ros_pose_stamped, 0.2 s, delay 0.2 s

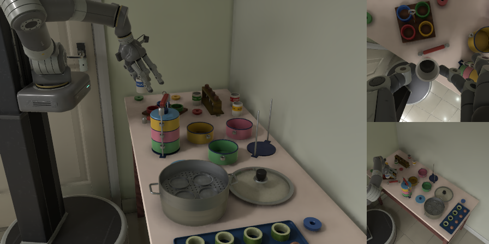R 393 109 227, 22 23 -95, 74 -67 0, 41, tips 0 -34 175, 30 95 177, 0 30 177, -30 95 177. Base. Camera 700 -1322 707, -8 90 -43, 100 9 -1
pose: {position: {x: 0.3928, y: 0.1089, z: 0.2266}, orientation: {x: -0.903, y: -0.398, z: -0.149, w: 0.063}}
gripper: {position: 0.0411}
thumb: {thumb_x: 0.0000, thumb_y: -0.0340, thumb_z: 0.1754}
index: {index_x: 0.0303, index_y: 0.0948, index_z: 0.1766}
middle: {middle_x: 0.0000, middle_y: 0.0304, middle_z: 0.1773}
ring: {ring_x: -0.0303, ring_y: 0.0948, ring_z: 0.1766}
base: {forward: 0.0000, left: 0.0000, turn_left: 0.000}

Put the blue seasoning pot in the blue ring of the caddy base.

pose: {position: {x: 0.3878, y: 0.2052, z: 0.1923}, orientation: {x: -0.853, y: -0.495, z: -0.143, w: 0.083}}
gripper: {position: 0.0260}
thumb: {thumb_x: 0.0000, thumb_y: -0.0232, thumb_z: 0.1728}
index: {index_x: 0.0303, index_y: 0.0947, index_z: 0.1767}
middle: {middle_x: 0.0000, middle_y: 0.0136, middle_z: 0.1728}
ring: {ring_x: -0.0303, ring_y: 0.0947, ring_z: 0.1767}
